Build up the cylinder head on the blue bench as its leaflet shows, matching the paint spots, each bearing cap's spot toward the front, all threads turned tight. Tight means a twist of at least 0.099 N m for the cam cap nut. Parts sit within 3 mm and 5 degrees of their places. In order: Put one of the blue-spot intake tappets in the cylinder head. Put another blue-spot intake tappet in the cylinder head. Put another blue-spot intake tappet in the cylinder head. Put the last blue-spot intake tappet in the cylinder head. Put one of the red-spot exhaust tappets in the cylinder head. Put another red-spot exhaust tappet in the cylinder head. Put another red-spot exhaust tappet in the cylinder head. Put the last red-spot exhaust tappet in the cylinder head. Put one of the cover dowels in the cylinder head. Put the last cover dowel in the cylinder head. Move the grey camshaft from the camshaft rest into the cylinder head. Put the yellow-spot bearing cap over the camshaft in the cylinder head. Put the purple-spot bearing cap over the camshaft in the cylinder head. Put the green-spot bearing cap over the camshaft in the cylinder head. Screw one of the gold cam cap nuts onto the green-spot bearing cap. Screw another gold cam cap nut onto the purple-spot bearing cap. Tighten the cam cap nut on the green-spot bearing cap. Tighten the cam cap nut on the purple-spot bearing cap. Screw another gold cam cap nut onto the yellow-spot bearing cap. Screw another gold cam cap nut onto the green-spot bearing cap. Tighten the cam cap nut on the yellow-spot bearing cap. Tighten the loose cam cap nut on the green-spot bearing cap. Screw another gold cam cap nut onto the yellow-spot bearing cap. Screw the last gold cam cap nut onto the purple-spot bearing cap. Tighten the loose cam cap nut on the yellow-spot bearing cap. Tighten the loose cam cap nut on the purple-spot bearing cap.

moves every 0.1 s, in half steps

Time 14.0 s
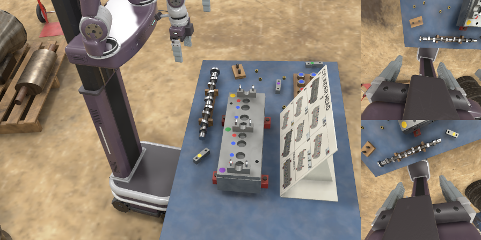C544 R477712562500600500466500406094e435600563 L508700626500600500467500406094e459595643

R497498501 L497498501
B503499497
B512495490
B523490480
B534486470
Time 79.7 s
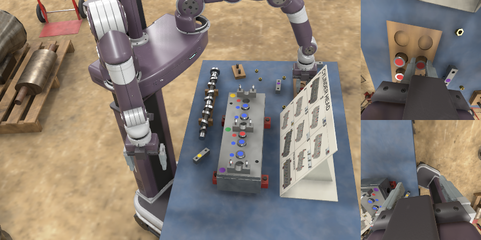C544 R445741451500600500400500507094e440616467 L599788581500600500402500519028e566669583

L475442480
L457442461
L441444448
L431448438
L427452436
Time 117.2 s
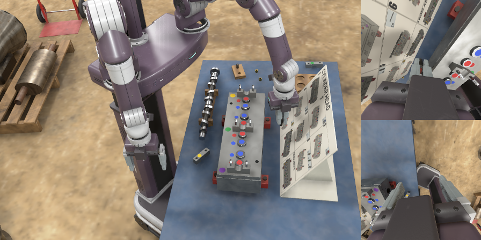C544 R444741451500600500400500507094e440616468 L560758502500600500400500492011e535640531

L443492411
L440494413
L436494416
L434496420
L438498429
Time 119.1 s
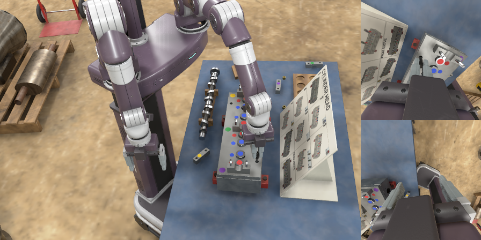C544 R444741451500600500400500507094e440616468 L533758468500600500400500492011e516651515

hold
L501500503
L501504503
L501508503
L501508503
L501508503
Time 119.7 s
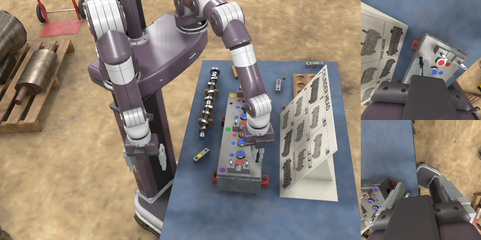C544 R444741451500600500400500507094e440616468 L534760468500600500400500492011e516652515

L501510503
L501510503
L499508502
L499508502
L501510503
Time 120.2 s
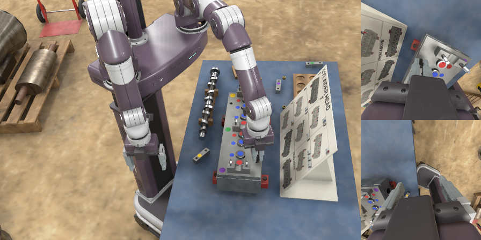C544 R444741451500600500400500507094e440616468 L534763468500600500400500492011e517655514

L501512503
L501510503
L501508503
L501506503
hold
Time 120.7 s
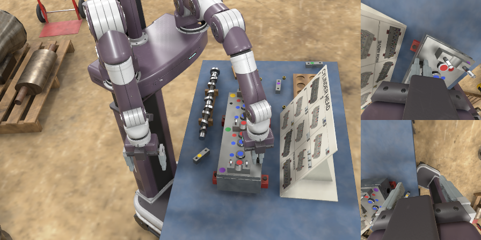C544 R444741451500600500400500507094e440616468 L534766468499600500400499492011e517657514

L501500503
hold
L501500503501500498500
hold
hold
L501500503500500500513
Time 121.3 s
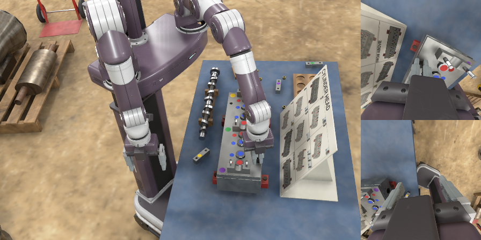C544 R444741451500600500400500507094e440616468 L534766468500600500400500492011e517658514

hold
hold
hold
L498488504
L498466504
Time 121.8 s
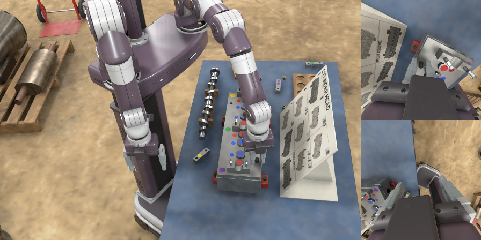C544 R444741451500600500400500507094e440616468 L534765468500600500400500492024e517657514

L504454509498500499505
L514458521
L529470538
L549486560
L561496578502500501500
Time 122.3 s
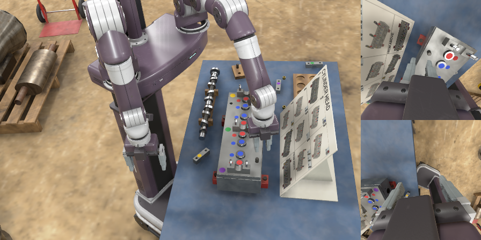C544 R444741451500600500400500507094e440616468 L540756476500600499400500492029e521646519

L562502587
L559504590
L556504591
L554504594
L551506595
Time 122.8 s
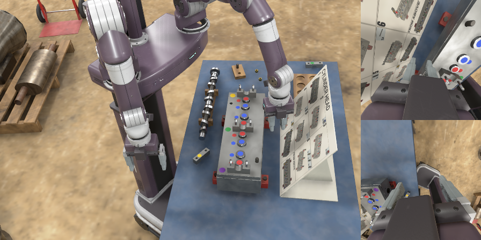C544 R444741451500600500400500507094e440616468 L557757500500600499400500492029e533641530

L546506597
L542508599
L538508599
L532510601
L526510604
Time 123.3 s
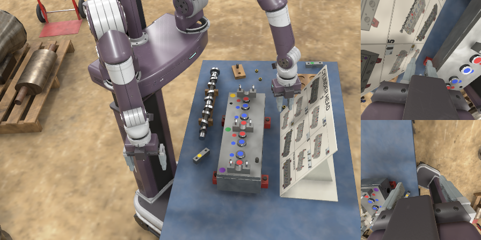C544 R444741451500600500400500507094e440616468 L568760526500600499400500492029e545638545

L521512606
L516512606
L509514607
L501516605
L495516604
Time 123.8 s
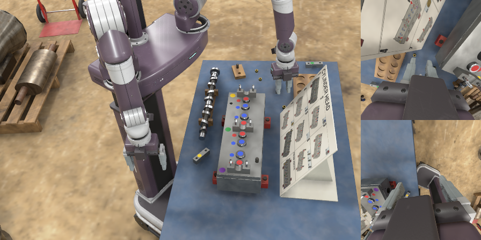C544 R445741451500600500400500507094e440616468 L572763553500600499400500492029e553639563

L489516605
L483516604
L477518603
L473518601
L470518599
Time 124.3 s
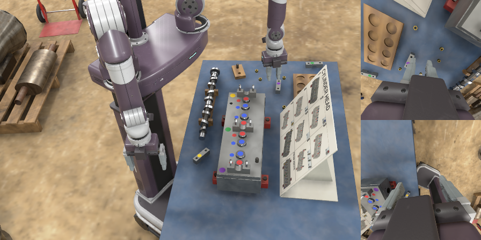C544 R445741451500600500400500507094e440616468 L566769584500600500400500492029e558642585

L466518598500500500500
L463518596
L459516594
L454516591
L449518591
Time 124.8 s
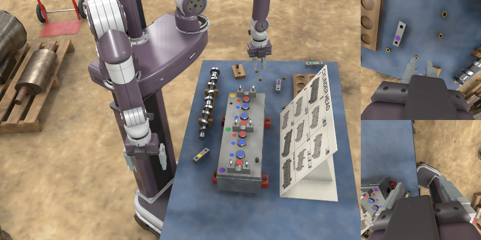C544 R445741451500600500400500507094e440616468 L555775610500600499400500492029e550647609

L446518589
L443518585
L444518579
L451518571
L460516558
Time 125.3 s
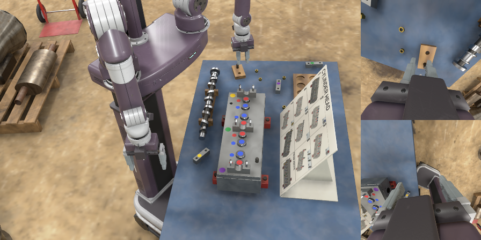C544 R444741452500600500400500507094e440616468 L539780631501600499400501492029e535653629

L472514540
L485510524
L494504511
hold
hold
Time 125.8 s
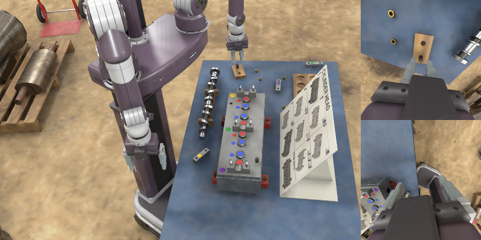C544 R444741452500600500400500507094e440616468 L535783637500600500400500492029e530655632

L500498500
hold
hold
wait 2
L499500497
hold
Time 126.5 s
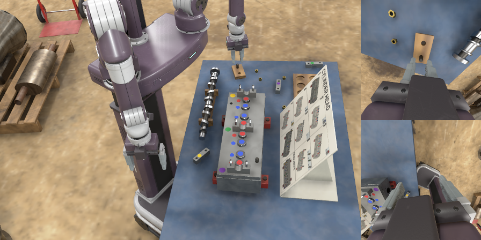C544 R444741452500600500400500507094e440616468 L535783637500600500400500492029e529656632

hold
hold
L498510499
L497520501
L497524501
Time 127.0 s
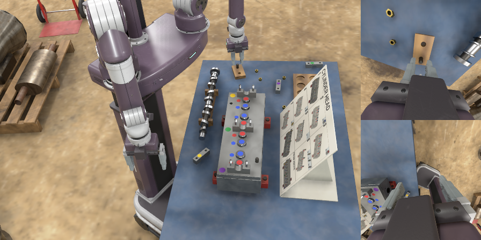C544 R444741452500600500400500507094e440616468 L535785637500600500400500492029e529658632

L498524499
L500520500
L500512500
hold
L500500500
hold
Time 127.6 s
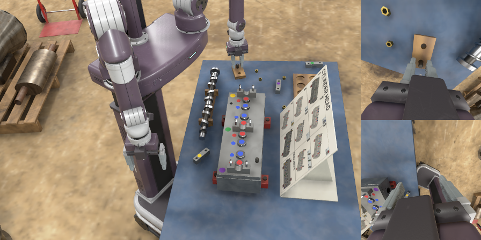C544 R444741452500600500400500507094e440616468 L535790637500600500400500492029e530663632

L498498499500500500471
hold
hold
hold
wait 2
L498478499
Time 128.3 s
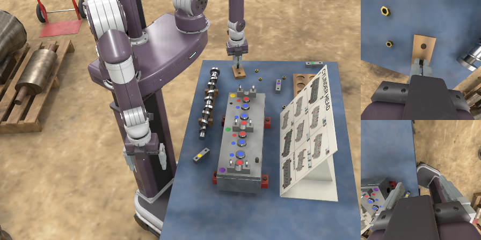C544 R445741452500600500400500507094e440616468 L535789637500600500400500492011e529663632

L498456499
L498444499
L498442499
L498452499
L498468499
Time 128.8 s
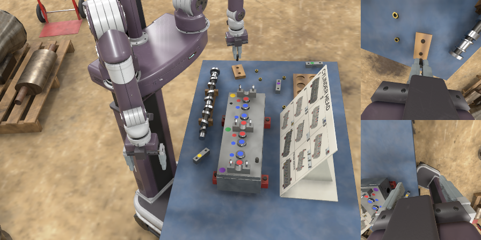C544 R444741452500600500400500507094e440616468 L535776637500600500400500492011e529649631

L498484499
hold
hold
hold
B499494500
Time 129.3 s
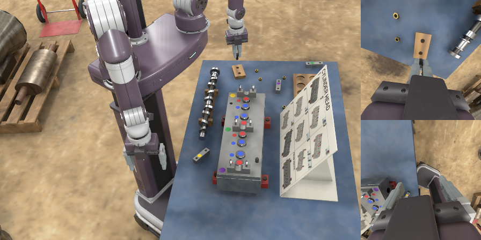C544 R444741452500600500400500507094e440616468 L535775637500600500400500492011e529648631

B497484500
B494474500
B492464499
B491455499
B489447499
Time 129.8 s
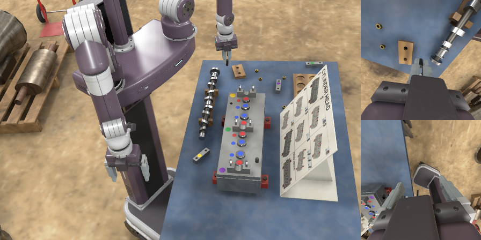C544 R429741440500600500400500507094e426616458 L520774625500600500400500492011e516647621

B487442499
B487438500
B487436500
B487437499
B487439499
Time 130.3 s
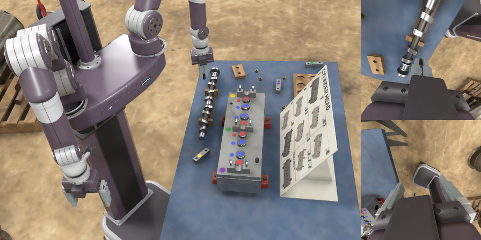C544 R400741419500600500400500507094e399616437 L492774603500600500400500493011e489648600

B488443499
B489449499
B491457499
B493466500
B495476500
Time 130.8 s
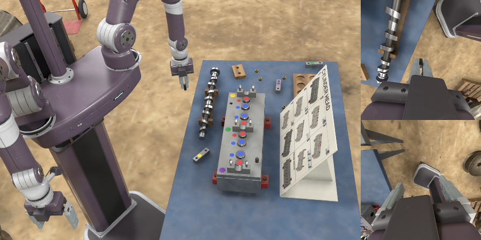C544 R380742403501600500400501507094e377616421 L471774588501600500400501493011e467648584

B497487500
hold
hold
hold
hold
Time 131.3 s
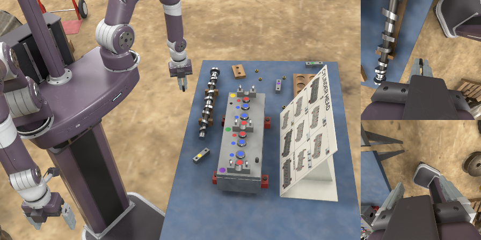C544 R379741403500600500400500507094e374616419 L471775588500600500400500493011e465648582

hold
hold
hold
hold
L501476498
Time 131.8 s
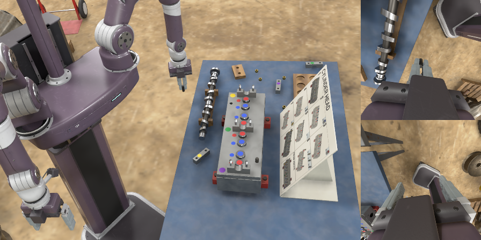C544 R379741403500600500400500507094e374616419 L470774587500600500400500493011e465648582

L505454496
L519450481
L539454462500502500500
L558460447500504500500
L568466436499506502500
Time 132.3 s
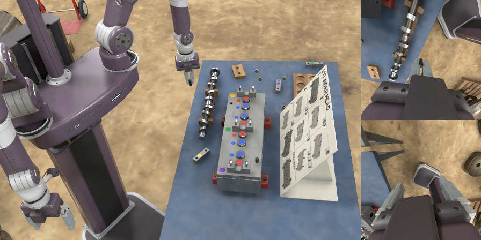C544 R379741403500600500400500507094e374616419 L482761579500600501400500495011e470635573

L571472434497506501500
L571476434498508499500
L572480432498508499500
L575482431498508499500
L576486429498508499500
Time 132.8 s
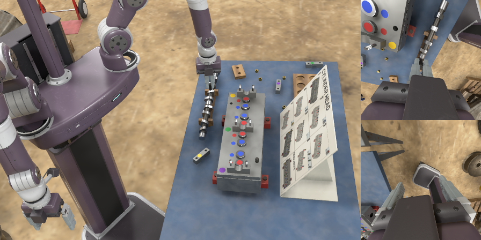C544 R379741403500600500400500507094e374616419 L502755561500600501400500502011e482631557

L576490429498506499500
L572496436498504499500
L562502447498504499500
L543506462
L526510477
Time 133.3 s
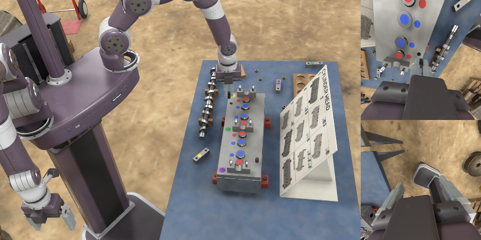C544 R379741402500600500400500507094e374616419 L519756546500600500400500505011e489634544

L513506489
hold
hold
hold
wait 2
L496498503
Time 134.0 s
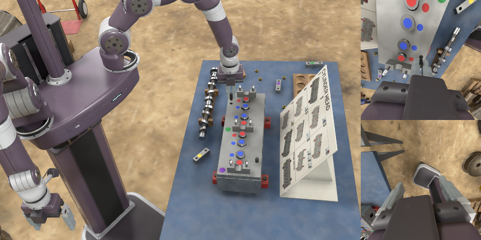C544 R379741403500600500400500507094e374616419 L520757545500600500400500505011e490636543

hold
hold
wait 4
L497500501
L497506501
L498508499
